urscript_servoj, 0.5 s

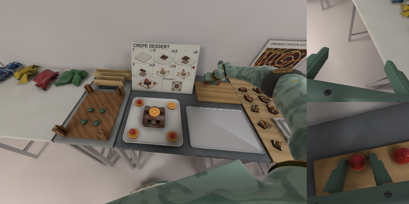R joints 81 48 -112 42 -92 34 11, 631 -564 30, 52 -19 -83, -34 -94 0, 42. L joints 118 129 -74 127 101 -101 -119, 240 641 372, 58 50 -65, 65 -76 -1, 102. Torso joints 376. Base. Head -15 50. Camera 127 -20 549, 62 -17 -77, -26 -97 0
servoj([1.4174, 0.8418, -1.9490, 0.7335, -1.6120, 0.5916, 0.1939]) # right
rq_move(157) # right
servoj([2.0584, 2.2542, -1.2944, 2.2080, 1.7655, -1.7565, -2.0709]) # left
rq_move(18) # left
set_torso([0.376])
set_base([0.000, 0.000, 0.0000])
set_head([-0.2620, 0.8729])

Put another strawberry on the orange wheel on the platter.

servoj([1.4210, 0.8426, -1.9524, 0.7378, -1.6179, 0.5931, 0.2004]) # right
rq_move(174) # right
set_base([0.000, 0.000, -0.0003])
